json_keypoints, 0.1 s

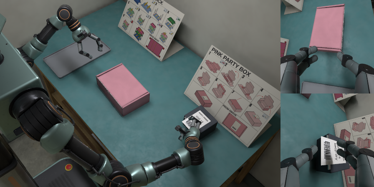R 613 -385 102, 58 62 -52, 70 -7 71, 43, tips 0 -31 145, 12 29 146, -12 29 146. L 506 186 204, 22 -56 -80, -97 0 -26, 43, tips 0 31 145, 12 -30 147, -12 -29 147. Base. Camera -4 -785 1231, 40 47 -79, 77 -64 0
{"right": {"points": [542.9, -459.1, 165.3, 590.8, -382.6, 80.2, 635.3, -386.8, 124.8], "thumb": [0.0, -30.8, 145.2], "index": [11.5, 29.3, 146.5], "middle": [-11.5, 29.4, 146.4]}, "left": {"points": [479.7, 252.8, 300.4, 475.2, 185.9, 196.0, 536.2, 186.2, 212.3], "thumb": [0.0, 30.7, 145.4], "index": [11.5, -29.9, 146.6], "middle": [-11.5, -29.3, 146.8]}, "base": [0.0, 0.0, 0.000]}

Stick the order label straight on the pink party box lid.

{"right": {"points": [555.2, -460.2, 150.2, 602.3, -383.4, 64.7, 647.2, -387.3, 109.7], "thumb": [0.0, -30.5, 145.0], "index": [11.5, 29.0, 146.3], "middle": [-11.5, 29.3, 146.3]}, "left": {"points": [479.6, 253.0, 300.3, 475.0, 185.9, 195.9, 536.2, 186.2, 212.3], "thumb": [0.0, 31.0, 145.4], "index": [11.5, -29.4, 147.1], "middle": [-11.5, -29.7, 146.9]}, "base": [-0.1, 0.0, 0.000]}
